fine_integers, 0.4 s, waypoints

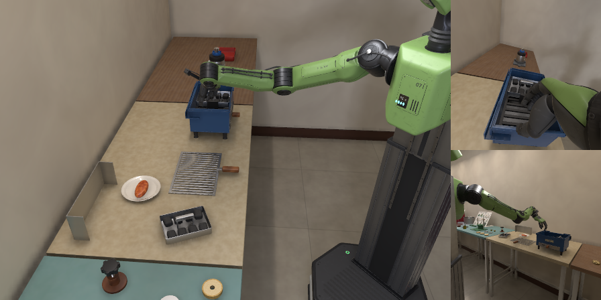R 395 -712 191, 14 -29 -95, -84 -54 4, 37, tips 15 21 124, 24 73 126, 6 73 125, -10 40 66. Base. Camera 1169 511 945, -48 -66 -57, -81 59 -1
39466,-71154,19071,25689,-13945,3971,3726,1463,2062,12427,2409,7295,12577,610,7281,12539,-993,4014,6584,0,0,0

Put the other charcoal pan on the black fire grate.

39578,-71035,19137,25757,-13837,3978,3697,1484,2077,12499,2406,7300,12575,608,7286,12536,-994,4014,6594,-6,-1,2321
